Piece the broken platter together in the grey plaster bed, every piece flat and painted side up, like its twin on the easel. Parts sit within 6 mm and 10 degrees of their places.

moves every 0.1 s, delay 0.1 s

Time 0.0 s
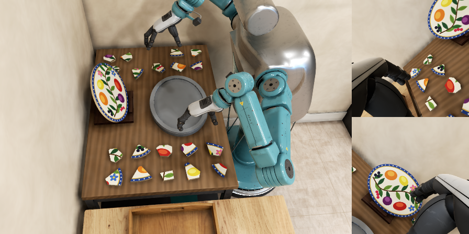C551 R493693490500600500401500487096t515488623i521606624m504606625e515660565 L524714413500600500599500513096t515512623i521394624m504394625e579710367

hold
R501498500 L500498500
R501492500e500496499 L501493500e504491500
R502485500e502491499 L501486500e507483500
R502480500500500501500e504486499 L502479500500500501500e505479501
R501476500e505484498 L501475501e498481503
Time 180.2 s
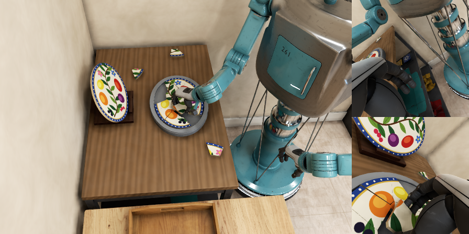C551 R512762472490599511427485567043t515515624i524574625m507571625e569732513 L606748393500600500533500406052t515487624i524420626m506420626e679683368

Rt502511499m499495498
R500500500
R500501500
R500504500500502500500
R501507500501503499500e496498499
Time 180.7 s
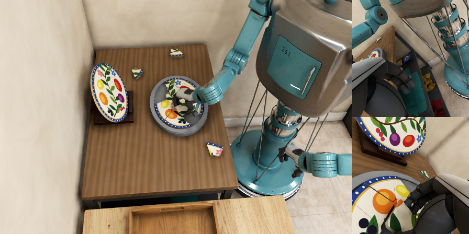C551 R512763472491599511428486568043t516515624i524574625m506570625e569732513 L606748393500600500533500406052t515487624i524420626m506420626e679683368

R501508499
R500508498
R500506498
hold
hold
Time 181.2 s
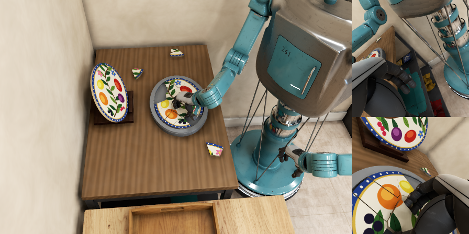C551 R512766472492599512429486569043t516515624i524574625m506570625e569731512 L606748393500600500533500406052t515487624i524420626m506420626e679683368

hold
R500500500t500506500i500497500m500498500
R500501500t501500500i500499500m500499500
Rt500499500i500501500m500501500
R500499500t500499500i500502500m500502500
R500489501500501500500t500498500i500503500m500503500
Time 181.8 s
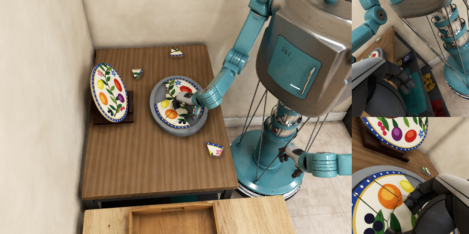C551 R512766472492599512429486569046t516513624i524576625m506572625e569731513 L606748393500600500533500406052t515487624i524420626m506420626e679683368

R499480505t500497500i500503500m500503500e505501497
R498483523499504500500t500493500i500508500m500512500e513506505
R498491541498507500500t500489500i500513500m500517500e516511517
R497497551498508500500i500513500m500515500e514512526
R497500552498508500500m500509500e511510528
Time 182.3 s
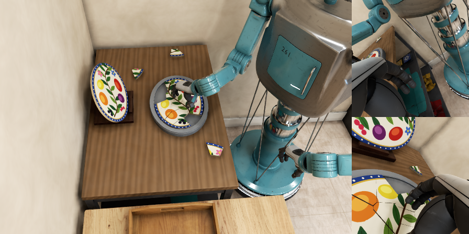C551 R511760487493599509435488575071t516503625i524589626m506589625e574735518 L606748393500600500533500406052t515487624i524420626m506420626e679683368

R497500551499508500500e508508529
R497500551499507499500t499500500
R496500552498507499500
R496500552498508500500
R497500551499508500500
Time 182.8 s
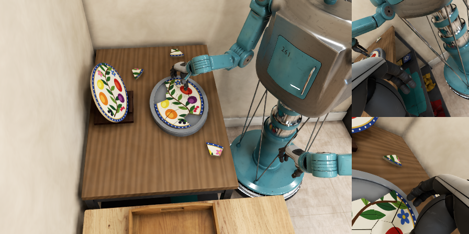C551 R509760514495600506446492584076t515501624i524592626m506592625e578738534 L606748393500600500533500406052t515487624i524420626m506420626e679683368

R497500551499508499500
R497500552499508499500
R497501552498508499500e504498527
R497500551498508499500
R497500551499508499500
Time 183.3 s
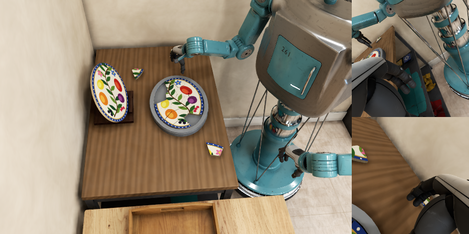C551 R507760542497600503459496591076t515501624i524592626m506592625e580738548 L606748393500600500533500406052t515487624i524420626m506420626e679683368

R497500551499508500500
R496500551499507500500e503499510
R497502552499507499500e501499508
R497505549499508499500e499497511
R498512539499507499500
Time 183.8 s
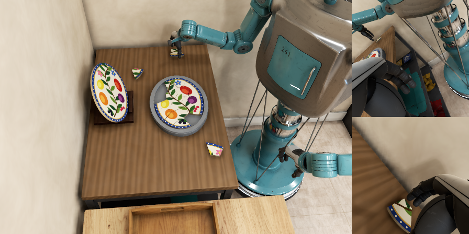C551 R505760567499600501471499596076t515501624i524592626m506592625e581737554 L606748393500600500533500406052t515487624i524420626m506420626e679683368

R499519527499505499500
R500515513500503500500
R500505504
hold
hold
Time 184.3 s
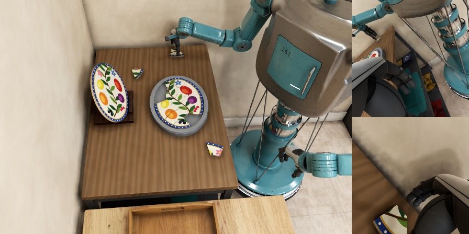C551 R505766577500600500477500597076t515501624i524592626m506592625e582736557 L606748393500600500533500406052t515487624i524420626m506420626e679683368

R500510499t500505500i500495500m500495500
R500519500
R501519500m500495500
R500513500t500504500i500495500m500495500
R500507500t500504500m500495500
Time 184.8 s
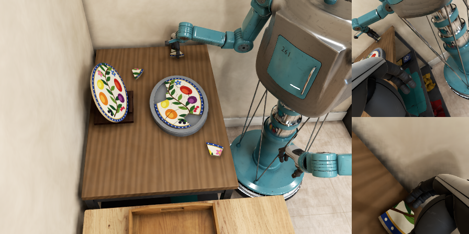C551 R505773577500600500477500597066t515506624i524587625m506587625e583737556 L606748393500600500533500406052t515487624i524420626m506420626e679683368

Rt500504500i500495500m500495500
Rt500504500i500495500m500495500
Rt500504500i500495500m500495500
Rt500499500i499500500m500495500
Rt500499500m500495500
